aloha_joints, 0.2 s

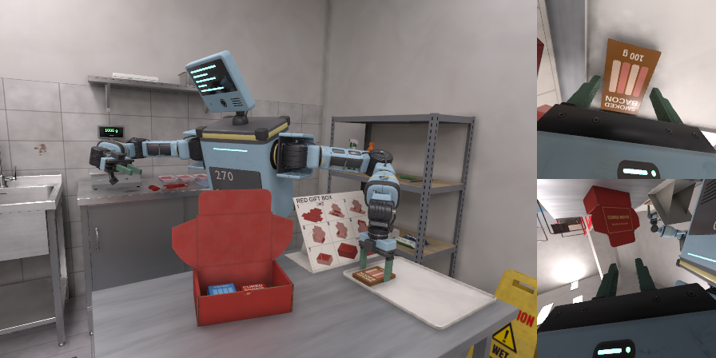R joints 97 77 -84 108 165 -59 -87, 415 -232 312, 0 98 -20, -100 -1 -3, 31. L joints 109 123 -118 113 78 -68 -37, 152 607 28, 0 0 -100, 50 86 0, 87. Torso joints 480. Base. Camera 1167 749 480, -87 -47 -16, -48 88 3
[1.902, 2.144, -2.054, 1.980, 1.361, -1.183, -0.645, 0.79, 1.686, 1.342, -1.458, 1.887, 2.875, -1.033, -1.526, 0.28, 0.480, 0.000, 0.000, 0.000]

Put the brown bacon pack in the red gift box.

[1.902, 2.133, -2.081, 1.971, 1.352, -1.155, -0.637, 0.79, 1.686, 1.342, -1.458, 1.887, 2.875, -1.033, -1.526, 0.28, 0.480, 0.000, 0.000, 0.000]
